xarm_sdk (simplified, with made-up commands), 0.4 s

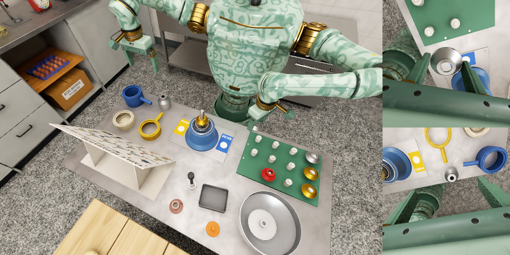R 440 -332 324, -1 1 -100, 0 -100 -1, 110. L 419 157 167, 0 0 -100, 87 -50 0, 57. Base. Camera 901 115 758, -50 -27 -82, -42 90 -4
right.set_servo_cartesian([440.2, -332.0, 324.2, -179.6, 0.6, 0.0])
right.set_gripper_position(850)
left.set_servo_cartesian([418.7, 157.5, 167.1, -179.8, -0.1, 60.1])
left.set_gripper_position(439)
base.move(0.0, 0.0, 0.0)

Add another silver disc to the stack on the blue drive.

right.set_servo_cartesian([440.0, -332.0, 324.2, -179.5, 0.6, 0.0])
left.set_servo_cartesian([438.6, 65.6, 208.4, -180.1, 0.1, 60.0])
left.set_gripper_position(362)
base.move(0.0, -0.1, 0.0)
